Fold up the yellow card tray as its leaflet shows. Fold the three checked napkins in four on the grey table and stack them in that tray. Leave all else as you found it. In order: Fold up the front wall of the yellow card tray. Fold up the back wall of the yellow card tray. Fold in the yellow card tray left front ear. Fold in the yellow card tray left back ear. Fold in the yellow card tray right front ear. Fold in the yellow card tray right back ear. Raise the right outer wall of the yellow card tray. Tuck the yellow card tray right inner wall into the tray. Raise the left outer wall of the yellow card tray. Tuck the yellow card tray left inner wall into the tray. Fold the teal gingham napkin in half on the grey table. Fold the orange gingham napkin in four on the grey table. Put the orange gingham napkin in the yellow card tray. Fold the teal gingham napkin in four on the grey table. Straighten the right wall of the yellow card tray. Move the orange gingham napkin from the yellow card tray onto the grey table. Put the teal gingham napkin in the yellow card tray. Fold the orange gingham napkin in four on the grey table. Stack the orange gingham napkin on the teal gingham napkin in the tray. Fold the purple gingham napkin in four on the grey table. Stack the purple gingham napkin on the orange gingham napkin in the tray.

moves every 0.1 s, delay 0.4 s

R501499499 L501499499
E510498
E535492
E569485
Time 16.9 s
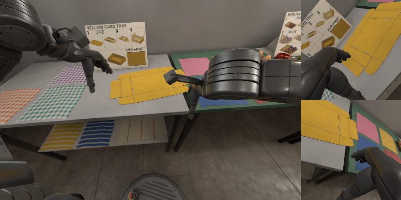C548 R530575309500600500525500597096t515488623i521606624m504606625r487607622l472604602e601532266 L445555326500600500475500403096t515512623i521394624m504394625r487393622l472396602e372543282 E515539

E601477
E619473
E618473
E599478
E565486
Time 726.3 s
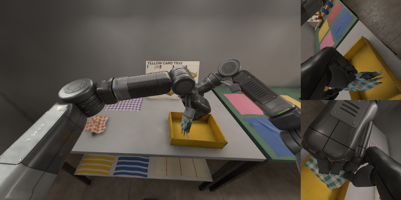C538 R543586341494600500400494507000t520541625i522555627m508551626r487547621l473549610e606566281 L542586323496597523400494507000t512460624i522451625m502451626r487453621l473451609e443546309 E502534

R502517499501500509500 L502517499501500508500
R506516499501500507500 L506516499501500506500
R510514499500500505500e506506491 L511514499500500505500
R513511498500500503500e506503492 L514511498500500503500
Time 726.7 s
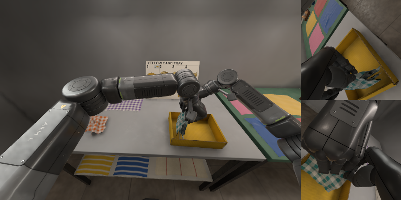C538 R540591342481598501402481507000t520541625i522555627m508551626r487547621l473549610e607573278 L538591324482595524402480507000t512459624i522450625m502451626r487453621l473451609e447544308 E502534

R516509498500500502500 L515509497500500502500
R516508497 L516508497501500502500
R516508498500500501500 L516508498
R516507498 L516507498
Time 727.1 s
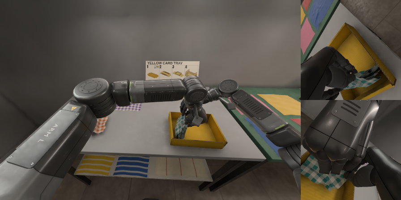C538 R541599342468595502405468507000t520541625i522555627m508551626r487547621l473549610e609578274 L540599324471592525405468507000t511459624i522450625m502451626r487453621l473451609e454546307 E502534

R515507498 L515506499
R514505499 L514506498
R511504499 L511505498
R508503499 L508503498
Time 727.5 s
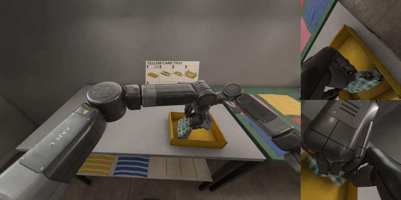C538 R548603342466594502406466507000t520541625i522555627m508551626r487547621l473549610e611579271 L547603324468591525406465507000t511459624i522450625m502451626r487453621l473451609e463548305 E502534

R504501498
hold
hold
hold
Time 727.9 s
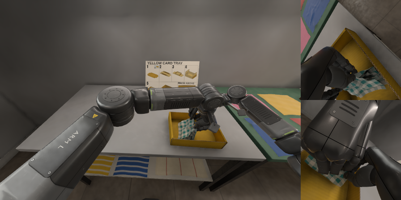C538 R553605341466594502406466507000t520541625i522555627m508551626r487547621l473549610e612580269 L552605323468591525406465507000t511459624i522450625m502451626r487453621l473451609e469550303 E502534

R501500499500500499500 L501501499500500499500
R504503499500500498500 L504503499500500498500
R507505499500500497500 L507505498500500497500
R508507499500500496500 L508507498500500496500
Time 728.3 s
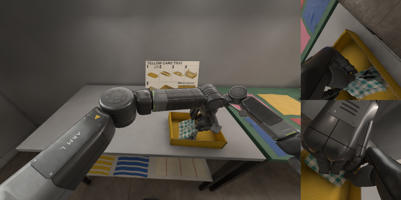C538 R555606341466594502406466507000t520541625i522555627m508551626r487547621l473549610e612580269 L554606323468591525406466507000t511459624i522450625m502451626r487453621l473451609e470550302 E502534

R509508498500500496500 L509509498500500496500e506507498
R510509498500500495500 L510510499500500495500e506506498
R511510498500500495500 L511510498499500494500
R510511499500500494500 L510510498499500493500
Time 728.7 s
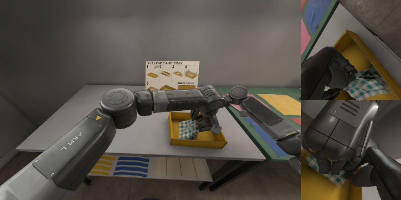C538 R557608341468595502405468507000t520541625i522555627m508551626r487547621l473549610e612580268 L555607323470592525406468507000t511459624i522450625m502451626r487453621l473451609e471552302 E502534

R508512498499500493500 L508512498500500493500
R507512498499500492500 L506512499500500493500
R506511498500500492500 L505512498500500493500
R505511499500500493500 L504511498500500493500e496517501
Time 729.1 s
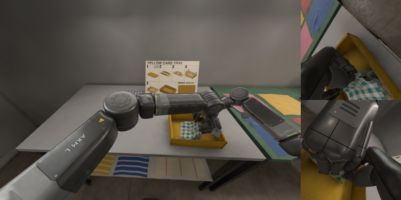C538 R561611341474597502404474507000t520541625i522555627m508551626r487547621l473549610e613579268 L560612323476594525404474507000t511459624i522450625m502451626r487453621l473451609e472554302 E502534

R503509499500500494500 L503510498500500494500e496519500
R501506499500500496500 L502507499499500495500e497517499
R500503499 Le499509499
hold
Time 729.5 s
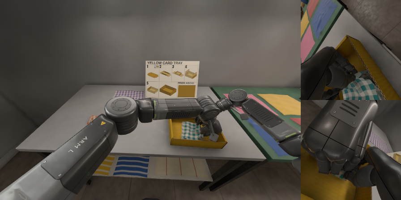C538 R565617340484599501402484507000t520541625i522555627m508551626r487547621l473549610e613579267 L564617322485596524402483507000t512459624i522450625m502451626r487453621l473451609e471559302 E502534

hold
hold
R499500499500500499500t500534482i497479491m497490495r500502501l499502500 L499499500500500499500t508466483i497519491m503509495r500498501l499498500
R498500499500500498500t498515492i498492496m496500498r500509501l498509501 L498499500500500498500t505485493i499505497m502499498r500491501l498492501
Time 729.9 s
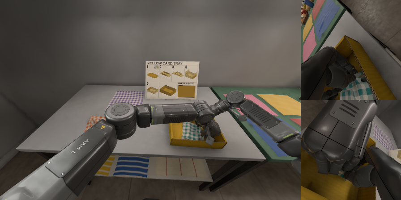C538 R566620341490599501401490507000t520541625i522555627m508551626r487547621l473549610e613579268 L565621322491597523401489508000t512459624i522450625m502451626r487453621l473451609e469565302 E502534

R498500499500500496500t496492499i499508499m496513500r499516501l499516501 L498499499500500496500t504508499i499488500m500485500r498479502l498481501
R498499500500500495500t496483500i499509498m498518501r500518500l500517500 L498499499500500495500t503516501i499482501m501485500r499480500l500481500
R498498499500500495500t496480500i500515498m499518500 L498499498500500495500t503520501i499482500m502485499r501487500
R498498499500500495500t498487501i500510500m499508500r501508499l501506499 L498499499500500495500t501513501m501491500r502495499l501493499
R498499499500500496500t500496500l501504499 L499499499500500496500t500504500i500497499
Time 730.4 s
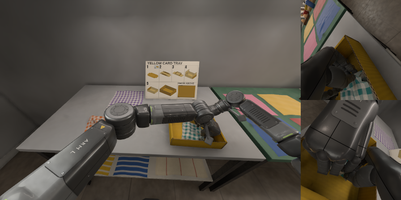C538 R566621340491600501401491507000t519542625i522555627m507551625r487550622l472552610e613579268 L565621323493597523401491508000t512459624i522450626m503450626r487451622l472449610e468566303 E502534

R498499499500500497500i500500501m500499500 L499499499500500497500m500499500l501499500
R499499499i500499500
R499498499500500499500t500501500l500501500 Lt500499500
hold
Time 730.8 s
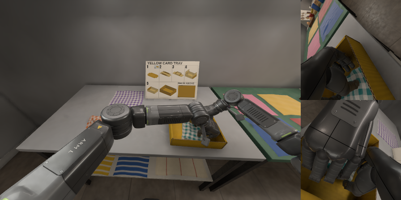C538 R566621340498600500400498507031t515523624i521569625m504570625r488568621l472569610e613578269 L565621322500597523400498508031t515477624i521430626m504431625r488431622l472429609e465567304 E502534

hold
R499499499
hold
hold
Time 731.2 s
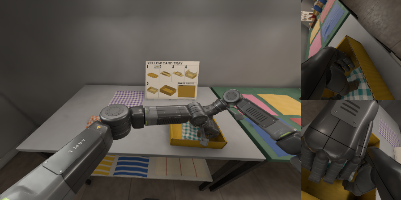C538 R566621340500600500400500507030t515524624i521569625m504569625r488570621l473571609e612578269 L565621323501597523400500508030t515476624i521431625m504431625r488431622l473429609e464568304 E502534

R499496499 L499493499
R499494499 L498486499
R499490499e501494501 L497478499
R499489499e501493502 L495474499
R499486499 L491470500499500500500
R498486499 L486470500
R498485499 L481471501498501500500
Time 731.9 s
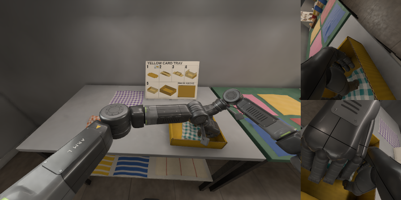C538 R566620340500600500400500507029t515525624i521569625m504569625r488570621l473571609e612578269 L565619322501597523400500508030t515475624i521431625m504431625r488431622l473429610e463567304 E502534

R498485499 L478473501498501500500e482486506
R498486499 L474478502498501500500e477484506
R497486499 L471482503498500500500e475487505
R496485499 L468487504498500500500e473494504
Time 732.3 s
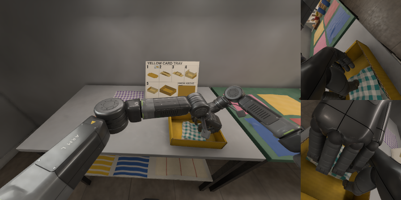C538 R566616340500600500400500507029t515525624i521569625m504569625r488570621l473571609e613575270 L562608323501598522400500508029t515475624i521431625m504431625r488431622l473429610e460562306 E502534

R495486498 L467491505498500500500e471498503
R495487498 L466495505498500500500
R495486498500501500500 L467494506498500501500
R495486498 L467494505498500501500
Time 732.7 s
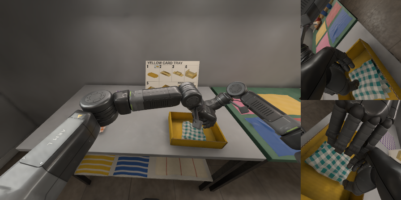C538 R566610340500600500400500507029t515525624i521569625m504569625r488570621l473571609e613574270 L553599324502598520400500509029t515475624i521431625m504431625r488431622l473429610e451556308 E502534

R495487498 L467493505498500500500
R495488498 L468495505
R494488498 L471495505499500500500
R495490499 L477495503
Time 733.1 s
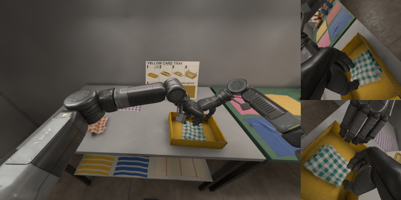C538 R564605340500600500400500508029t515525624i521569625m504569625r488570621l473571609e613572271 L540597326502599517400500509029t515475624i521431625m504431625r488431622l473429610e439556309 E502534

R497492499 L482496502499500501500
R498495499500501500500 L490498501
hold
hold
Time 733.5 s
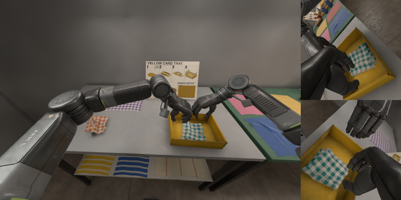C538 R563601340500600500400500508029t515525624i521569625m504569625r488570621l473571609e613571272 L528595328502599515400500509029t515475624i521431625m504431625r488431622l473429610e428557309 E502534

hold
R497501499t500505500i500496500m500495500r500496500l500495500 L503499498500501499500t500495500i500504500m500504500r500505500l500505500e503497501
R493503500 L509500497501501498500
R490505501500501500500i500496500m500495500r500496500l500495500 L516501495502501498500t500495500i500504500m500504500r500505500l500505500
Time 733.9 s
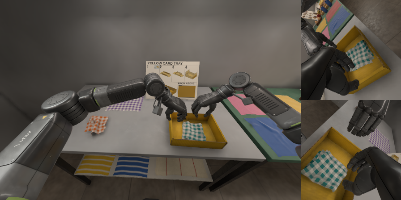C538 R562599340500600500400500509029t515525624i521569625m504569625r488570621l473571609e613570272 L523594329501599514400500509029t515475624i521431625m504431625r488431622l473429610e424557308 E502534

R488506501500502500500t500501500i500499500m500499500r500496500l500497500 L521502494503502498500t500499500i501500500m500499500r500503500
R486509501500503500500t501509498i500495499m500498499 L525503493503502498500t501491498i500504499m500502500
R485510501500503500500t500501500i500498500m500499500r500499500 L526504493503502497500t500499500i500502500
R487511501t500506498i500497499m500498499r500499500 L525507493503502497500t500493498i499504499
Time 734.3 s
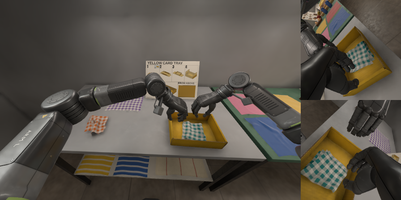C538 R561599340500600500400500509023t515528624i521566625m504565625r488567621l472568609e613570272 L525594329502599515400501510023t515472624i521434625m504434625r488434622l473433610e425556309 E502534

R489513501500502500500t501514495i500493498m500495499e498503501 L524511494503502497500t501483494i499509497m500505498
R492515501t500501500i500499500m500499500 L521517495t500499500i500500501m499500500
R495516500t500506498i500497499m500499499 L518520496t501494498i500503499m500502499
R497517499t499490504i500504502m500502501 L514523498t499512504i501496502m500499501
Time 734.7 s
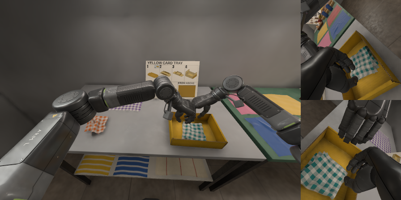C538 R556603341500600500401500512014t516534623i521562625m504563625r488563621l472565609e611572273 L535595327505598518401503512015t516466623i521437625m504436625r488437622l473435610e433557309 E502534

R498517499m500502501 L511525498
R499517499 L506527498m500499501e508513498
R499517500i500501500 L503528498e505513498
R499515499t500499500 L501526499
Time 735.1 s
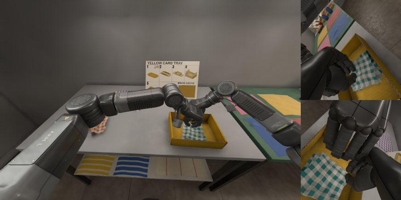C538 R553609341500600499401500514005t516539622i521559624m504560624r488563621l473565609e610574274 L544602325508598520401505514005t516460622i521440625m504438624r488437622l473435610e440561309 E502534

R499514499 L500524499
R499511499 L499519499
R499509499 L499514499
L499507499
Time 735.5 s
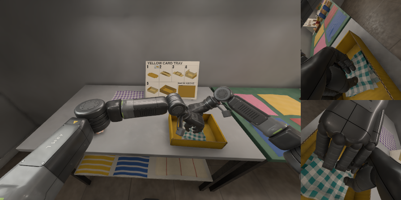C538 R553616341500600499401500514015t515532625i521561626m504562625r488563621l473565609e610577273 L547612325508598520401505514015t515468624i521439625m504438625r488437622l473435610e443566308 E502534

hold
hold
hold
R499500499 L499500500
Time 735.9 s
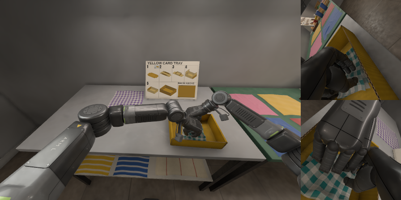C538 R553622341500600500401500514015t515532625i521562625m504562625r488563621l473565609e610579272 L548622325508598520401505514015t515468624i521438625m504438625r488437622l473435610e443571308 E502534

R499501499 L499502500
R499502499 L499503499
R499500499 L499502499
L499501499
R500498498 L499501498
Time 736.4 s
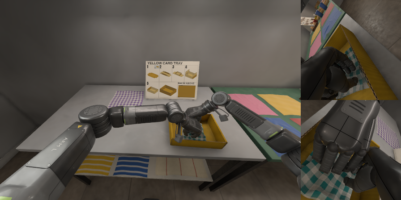C538 R553623341500600500401500514015t515532625i521562625m504562625r488563621l473565609e610580272 L548623325508598520401505514015t515468624i521438625m504438625r488437622l473435610e444572308 E502534

R500499496 L500501496i500499500
R501500494 L501501494
R501500493 L502501492t501501500
R501499493 L502501492
R501500494 L501501493t502500500i499498500
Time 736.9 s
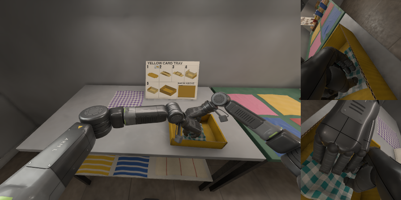C538 R553623341500600500401500514015t515532625i521562625m504562625r488563621l473565609e610580272 L548623325508598520401505514015t515468624i521439625m504438625r488437622l473435610e444573308 E502534

R500500495 L500501494
Li500498501
Ri500501500 Lt503500500
hold
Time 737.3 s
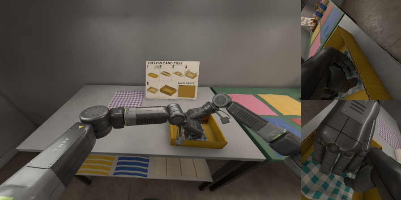C538 R554624339500600500401500514015t515532625i521562625m504562625r488563621l473565609e611580270 L549624323508598521401505514016t514469624i521439625m504438625r488437622l473435610e444573307 E502534

Rt501499500 Lt503500500
R499499498
L499501498
hold
